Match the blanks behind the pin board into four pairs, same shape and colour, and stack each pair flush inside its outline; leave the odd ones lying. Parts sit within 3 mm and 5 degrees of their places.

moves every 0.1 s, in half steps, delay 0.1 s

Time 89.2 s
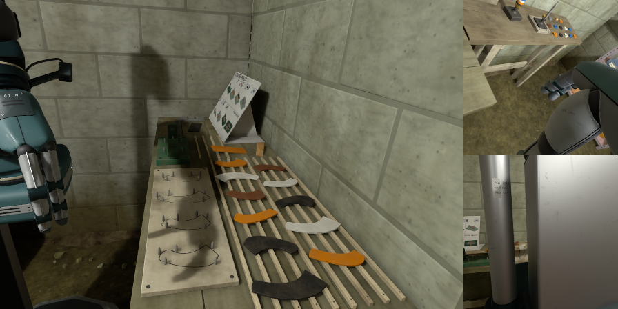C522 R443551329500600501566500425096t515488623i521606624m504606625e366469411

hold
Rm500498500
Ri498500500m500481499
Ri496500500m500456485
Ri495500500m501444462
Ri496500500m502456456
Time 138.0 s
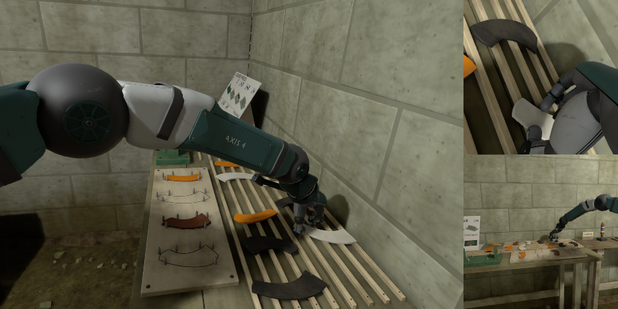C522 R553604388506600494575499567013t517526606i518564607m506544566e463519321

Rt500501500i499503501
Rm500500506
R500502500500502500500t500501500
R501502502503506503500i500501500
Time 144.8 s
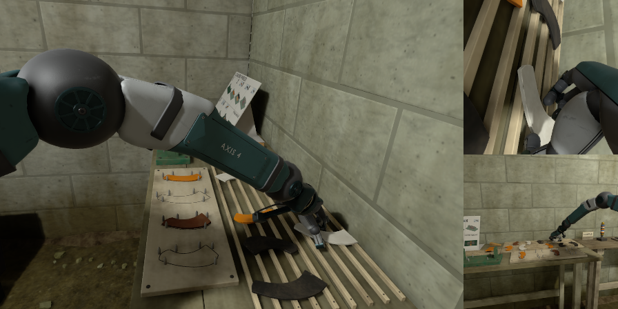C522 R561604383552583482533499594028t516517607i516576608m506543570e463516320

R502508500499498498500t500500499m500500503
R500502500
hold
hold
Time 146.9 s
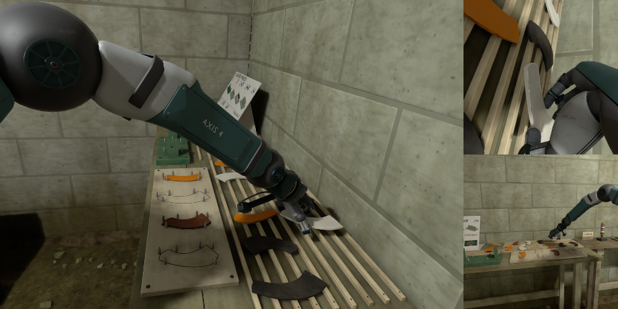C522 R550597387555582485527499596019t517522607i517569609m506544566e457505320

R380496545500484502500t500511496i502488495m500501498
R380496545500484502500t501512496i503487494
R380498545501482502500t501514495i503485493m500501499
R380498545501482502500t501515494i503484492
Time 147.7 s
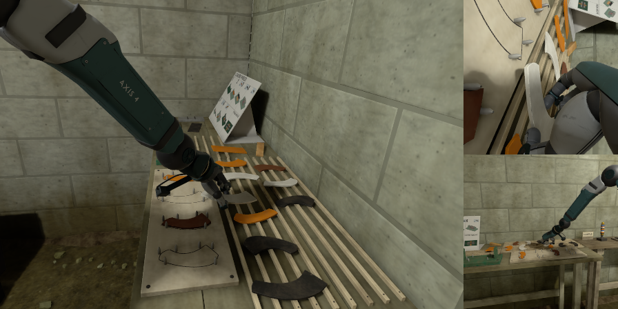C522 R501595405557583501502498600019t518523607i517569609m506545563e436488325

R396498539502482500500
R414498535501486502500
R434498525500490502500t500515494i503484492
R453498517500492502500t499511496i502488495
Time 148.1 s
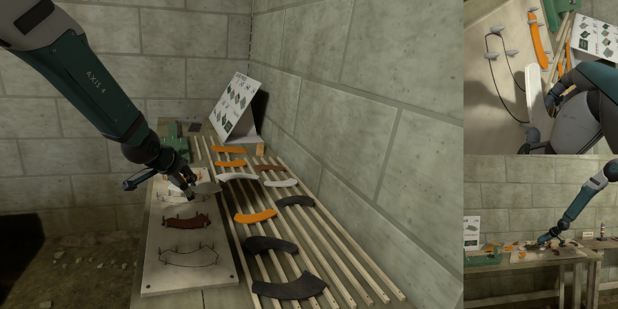C522 R480595413556583509489497599019t518522607i517569609m506545563e427485328

R475498510t499507497i502491496m500501499
R490500506500498500500
hold
hold
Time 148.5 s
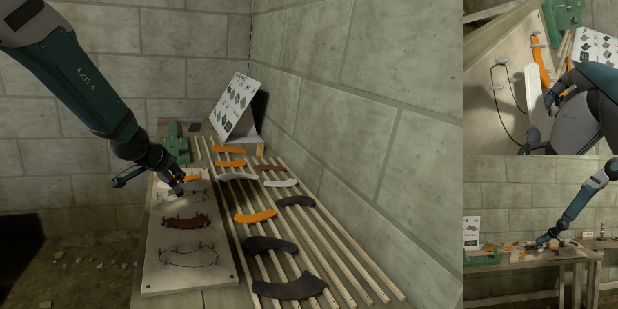C522 R474594415555583510486497599020t517523607i517569609m506546562e425484328

R500516502
R499532504
R499538504
R500530502
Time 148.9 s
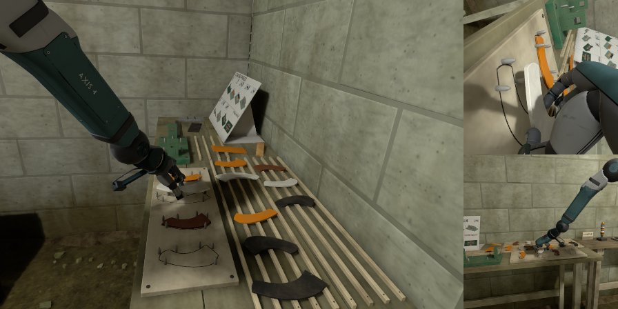C522 R474598415555583511485497599020t517523607i517569609m506546562e426486330

R500522500500500498500
R500516500
R500510500
R498504500500500500500
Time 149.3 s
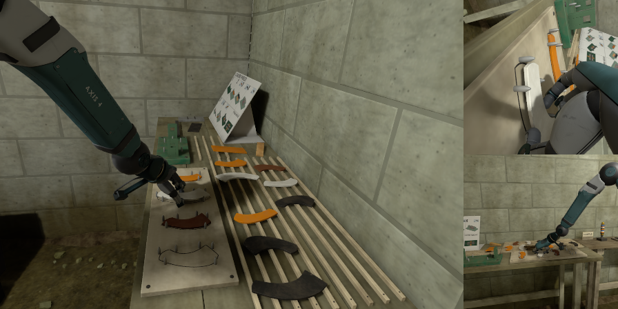C522 R474603416555583511485497599020t517523607i517569609m506546562e427490332

Rt500508497i501490495m500499501
Rt500509497i501489495
R500502500t500507497i501491496
Rt501502499i501497499m500501500
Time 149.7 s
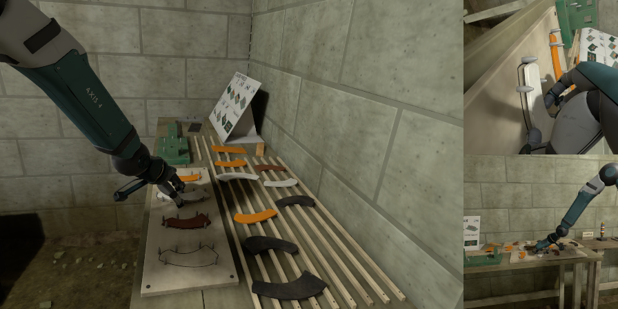C522 R474603416555583511485497599020t516523607i517569609m506545563e427490333

Rt500499500i500501500m500501499
Rt500496500i500503500
Rt498494501i500505500
Rt498495500
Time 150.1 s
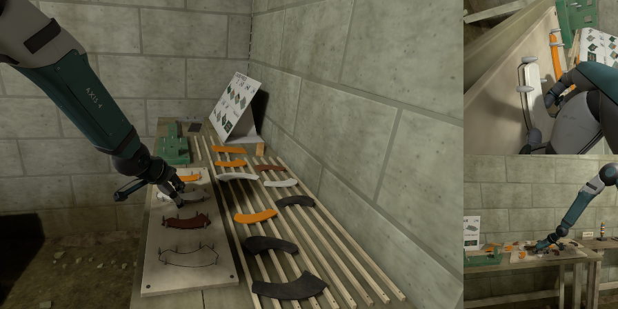C522 R474603416555583511485497599021t516522606i517570609m506546562e427490333

hold
Rt500498500i500502500
R500498500t502501500i500502500
R500488500
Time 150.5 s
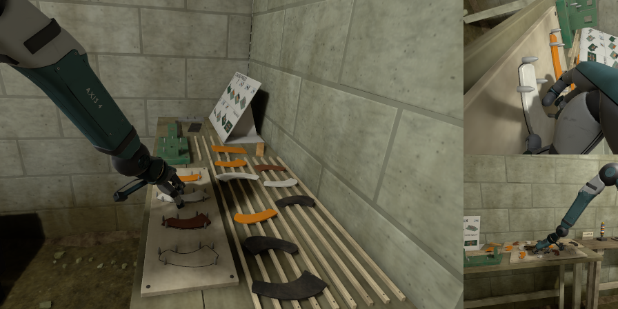C522 R473603416555583511485497599028t515517607i517574608m506546562e427490333

R500474500i500502500m500500501
R500462500i499500500m500499505
R500460500t500501500m500499506
R502474500m500498508
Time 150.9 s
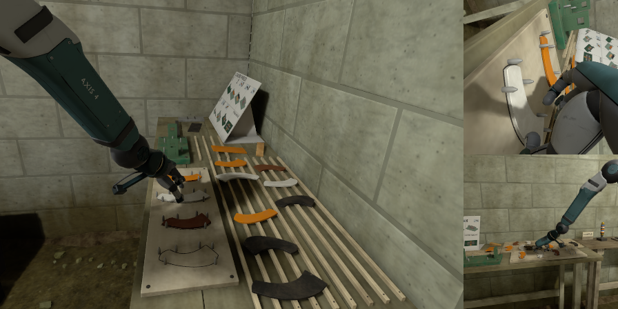C522 R473598416555583511485497599027t516518607i517576608m506545565e426487331

Rm500499507
hold
R500500500m500500504
R503500497t500499500i500501499
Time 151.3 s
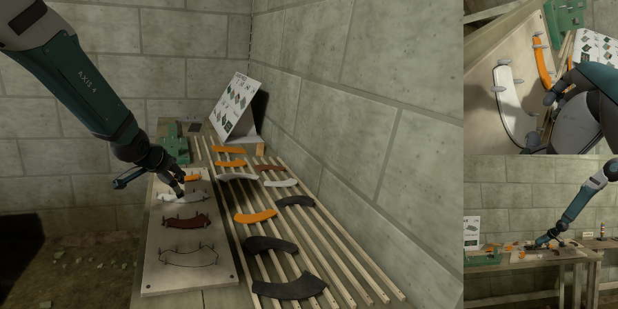C522 R474595416555583511485497599026t516519607i516575608m506544572e425485329

R517500488500504500500
R537500476500508500500
R557502460500512500500
R576502448500516500500
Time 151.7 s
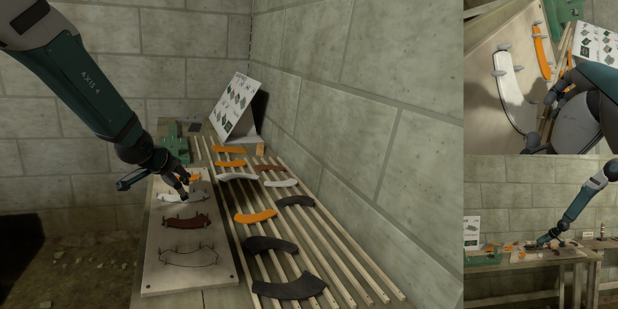C522 R479595412556583509489497599027t516518607i516576607m506544574e426485328

R595502436498518500500
R608502425499522498500
R616502421499522498500
R618502419498524500500
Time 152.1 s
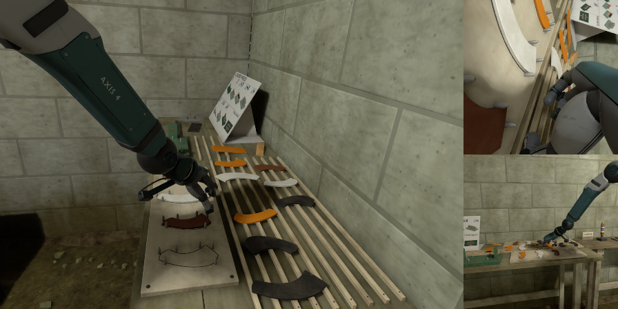C522 R498596399557582501503497600027t516518607i516576607m506544574e434485324

R618502419498524500500
R614502420499522498500
R602502428499518498500
R586502440498516500500
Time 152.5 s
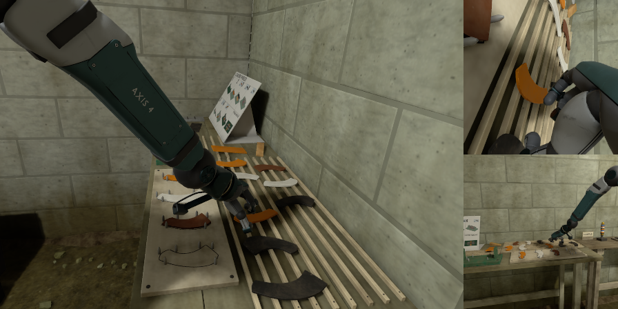C522 R522597383556582490519499598027t516518607i516576607m506544574e443488318

R566500454498512500500
R547500466500508500500
R526500479500504498500
hold
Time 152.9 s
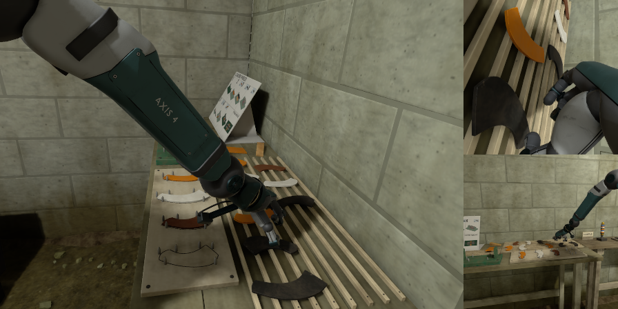C522 R534597374555582485527499596027t516518607i516576607m506544574e449491315

R502500499500500500500
hold
hold
R499520498
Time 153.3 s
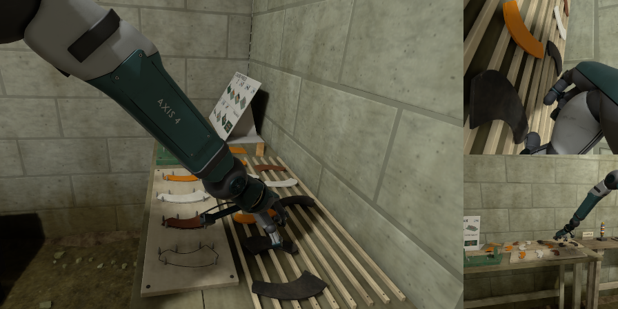C522 R535597374556582485527499596027t516518607i516576607m506544574e450491315

R499538498
R500538500
R502524500
R500512500
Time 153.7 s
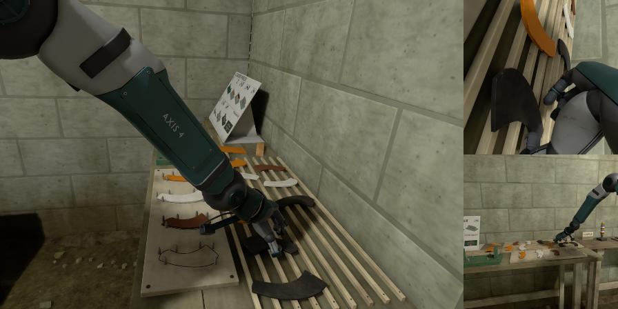C522 R535603374556582485527499596027t516518607i516576607m506544574e452494316

hold
hold
Rt501505500i501495501
hold
hold
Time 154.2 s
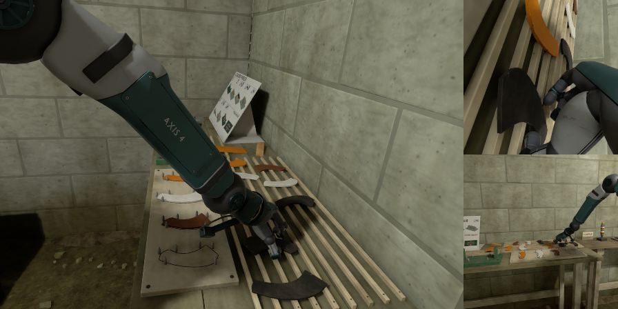C522 R535604374556582485527499596024t517520607i516574608m506544574e452495316

Ri501495500
Ri501495500
Ri500496500
Rt500503500
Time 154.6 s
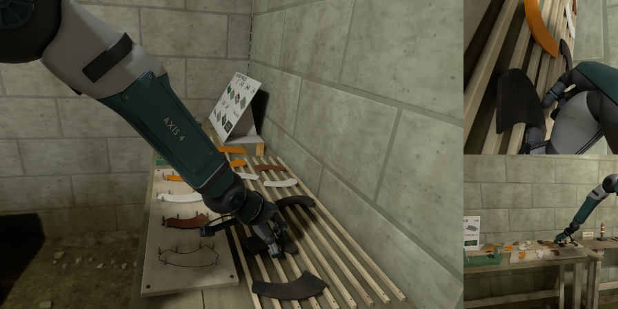C522 R535604374556582485527499596018t517523607i517569608m506544574e452495316

Rt500501500
Rt500501499i501497499m500500499
Rt500501499m500500497
Rt500502499i501496499
Rm500500497
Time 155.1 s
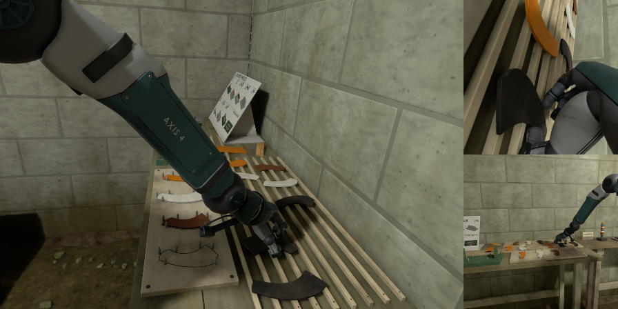C522 R535604374556582485527499596016t517524606i518567607m506544573e452495316

R500502498m500500497
R506502493501504502500m500500497
R512502484502508507500m500500497
R518502478502510509500m500500497
R519502472502512509500
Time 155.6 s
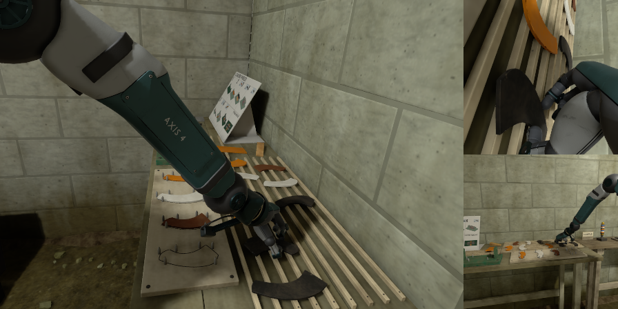C522 R536604373554583484530499596016t517525607i518567608m506544569e453495316

R519502474502512507500
R513502480503508505500
R509502490501504502500
R503502495500502502500
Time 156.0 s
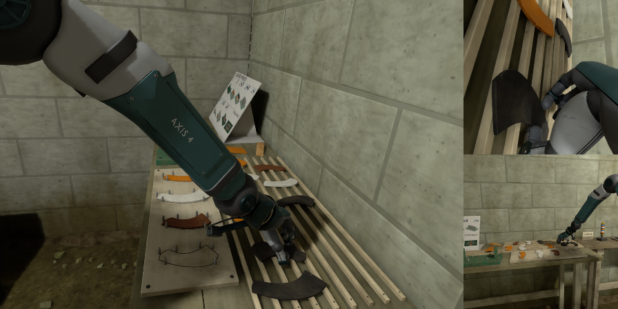C522 R539604368548586482537499593016t517525607i518567608m507544566e454495314

hold
hold
R502500499i500497499
Rt500501500i500499500
R500500500499496496500t500499500i500501500
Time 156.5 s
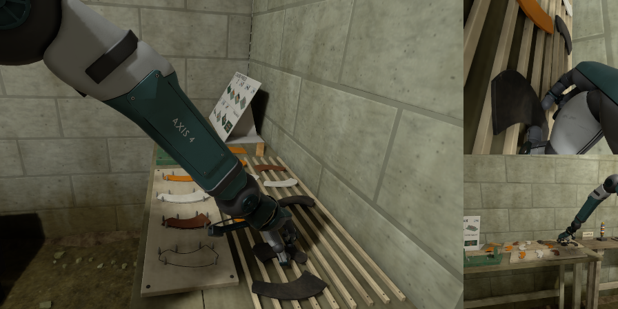C522 R539604367547586482537499593016t517525607i518567608m507544566e454495313

R498502501498494493500t500496500i500503500
R498508501498494493500t499494500i499506500
R500512500497496495500t499494500i499507500m500500504
R500508500t499497500i499504500m500500505
